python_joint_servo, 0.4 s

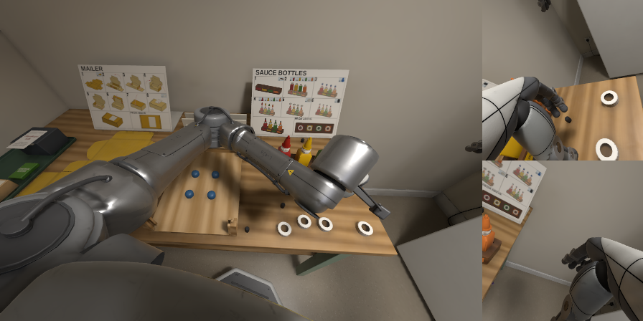R joints 52 105 -42 107 -87 60 -155, 538 -440 247, 0 0 -100, 100 0 0, 104, tips 9 -10 133, 25 112 135, 6 113 135, -11 113 131. L joints 75 17 -73 130 41 -94 82, 431 -162 119, 0 -1 -100, -79 61 -1, 60, tips 12 -13 135, 26 -89 136, 7 -89 136, -11 -43 71. Torso joints 694. Base. Camera 129 23 530, 62 22 -75, 33 -94 0
right.servo_j([0.905, 1.830, -0.734, 1.874, -1.517, 1.040, -2.711])
right.gripper.move(0.104)
right.move_thumb(0.009, -0.010, 0.133)
right.move_index(0.025, 0.112, 0.135)
right.move_middle(0.006, 0.113, 0.135)
right.move_ring(-0.011, 0.113, 0.131)
left.servo_j([1.307, 0.304, -1.273, 2.262, 0.713, -1.644, 1.429])
left.gripper.move(0.060)
left.move_thumb(0.012, -0.013, 0.135)
left.move_index(0.026, -0.089, 0.136)
left.move_middle(0.007, -0.089, 0.136)
left.move_ring(-0.011, -0.043, 0.071)
torso.move(0.694)
base.move(0.000, 0.000, 0.000)

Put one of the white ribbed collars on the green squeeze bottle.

right.servo_j([0.907, 1.829, -0.734, 1.874, -1.518, 1.041, -2.710])
right.move_middle(0.007, 0.113, 0.135)
left.servo_j([1.335, 0.211, -1.498, 2.260, 0.618, -1.740, 1.802])
left.move_thumb(0.012, -0.013, 0.134)
left.move_ring(-0.010, -0.044, 0.071)
